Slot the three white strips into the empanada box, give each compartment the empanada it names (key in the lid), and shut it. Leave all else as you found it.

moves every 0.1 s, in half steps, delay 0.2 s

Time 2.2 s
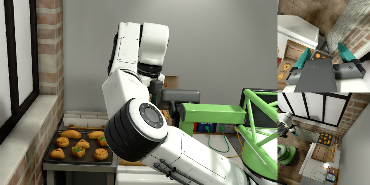C519 R508590456492600500428494431094e503563380

hold
R500498500
R500492500e500492500
R500482500e500482500
R500474500e500474500
R500468500e500468500
R500462498e500462500
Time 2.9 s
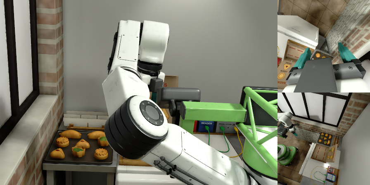C519 R508588456492600500428494431094e503561380

R500454498e500458500
R500448500e502454502
R500450500e502456502
R500458500e500460502
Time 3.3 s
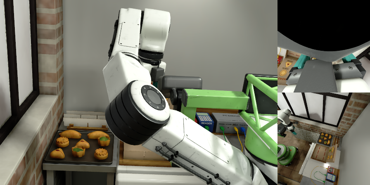C519 R508579456492600500428494431094e503553380

R500460500e500460500
R502460500e500458500
R502458500e500458500
R500456500e500458500
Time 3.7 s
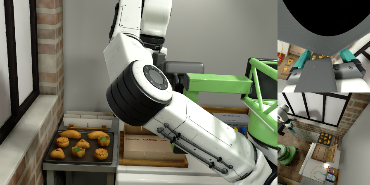C519 R508569456492600500428494431094e503543380

R500458500e500460500
R500462500e500462500
R500464500e500462500
R500462500e500462500
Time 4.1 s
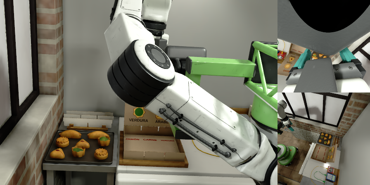C519 R508560456492600500428494431094e503534380

R500460498e500462500
R500460500e500462500
R500462500e500462500
R500462500e500462500
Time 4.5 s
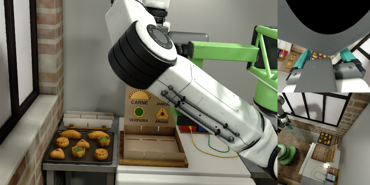C519 R508552456492600500428494431094e503526380

R500462498e500462500
R500462500e500462500
R500462500e500462500
R500460500e500460500
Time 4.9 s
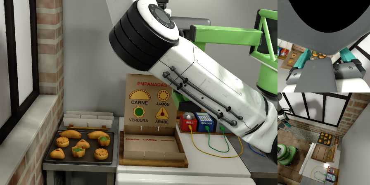C519 R508544456492600500428494431094e503518380

R502458498e500460500
R502462500e500462500
R500462500e500462500
R500462500e500462500
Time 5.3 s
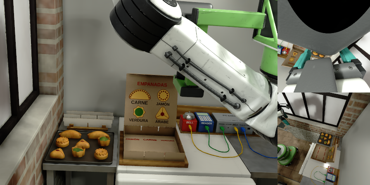C519 R508535456492600500428494431094e503509380

R500462500e500462500
R500462500e500462500
R500462500e498462500
R500458498e500460500
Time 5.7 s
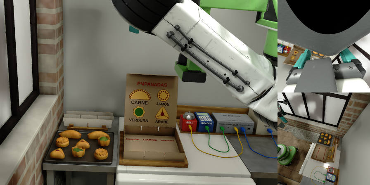C519 R508527456492600500428494431094e503501380

R500460500e500460500
R500464500e500462500
R500470500e498464498
R500476500e498470498
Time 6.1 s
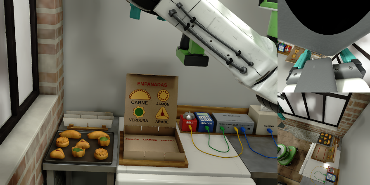C519 R508518456492600500428494431094e503492380

R500486500e498482498
R500494498
hold
hold
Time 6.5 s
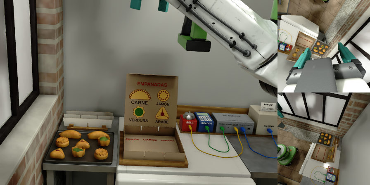C519 R508513456492600500428494431094e503486380

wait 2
R500500500
R497504504500496500500
R491512506502492498500
R484520507505486497500e485524501
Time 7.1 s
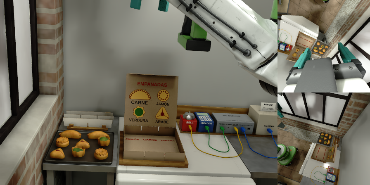C519 R508513456492600500428494431094e503486380

R480530510507480497500e479536504
R474540517507476495500e476544507
R471550521508470493500e474550509
R468560524508464493500e472560508
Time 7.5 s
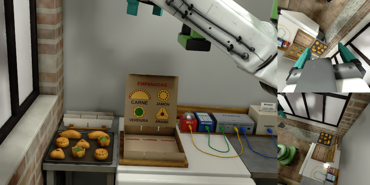C519 R504518458494600502436498423094e500491380

R468572528510460492500e471568510
R467582532510456490500e471578512
R470590535508452489500e472588517
R476600538507450487500e477590522
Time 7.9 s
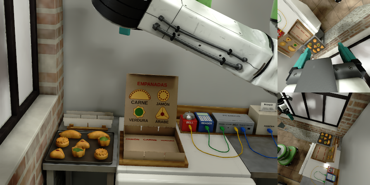C519 R498531463498600507458506410094e494504382

R483610541505448487500e481598521
R489616541505446487500e487602524
R501620545503448484500
R518622551503454486500e500606531
